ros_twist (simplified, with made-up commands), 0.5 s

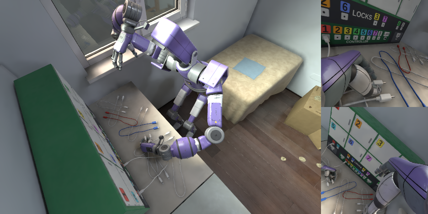R 391 -154 489, 0 0 -100, 100 0 0, 96, tips 15 -12 123, 21 106 124, 4 106 125, -13 107 122. L 547 22 15, -42 -64 -64, -83 55 0, 9, tips 15 -30 125, 16 -64 125, 6 -44 74, -10 -40 66. Base. Camera 717 407 1006, -36 -41 -84, -66 75 -7

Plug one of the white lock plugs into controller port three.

right_twist: {linear: {x: 0.000, y: 0.000, z: 0.000}, angular: {x: 0.00, y: 0.00, z: 0.00}}
right_gripper: {position: 0.096}
right_thumb: {thumb_x: 0.000, thumb_y: 0.000, thumb_z: 0.000}
right_index: {index_x: 0.000, index_y: 0.000, index_z: 0.000}
right_middle: {middle_x: 0.000, middle_y: 0.000, middle_z: 0.000}
right_ring: {ring_x: 0.000, ring_y: 0.000, ring_z: 0.000}
left_twist: {linear: {x: 0.000, y: 0.000, z: 0.000}, angular: {x: 0.00, y: 0.00, z: 0.00}}
left_gripper: {position: 0.000}
left_thumb: {thumb_x: 0.000, thumb_y: -0.003, thumb_z: 0.000}
left_index: {index_x: 0.000, index_y: 0.006, index_z: 0.001}
left_middle: {middle_x: 0.000, middle_y: 0.000, middle_z: 0.000}
left_ring: {ring_x: 0.000, ring_y: 0.000, ring_z: 0.000}
cmd_vel: {linear: {x: 0.000, y: 0.000}, angular: {z: 0.000}}
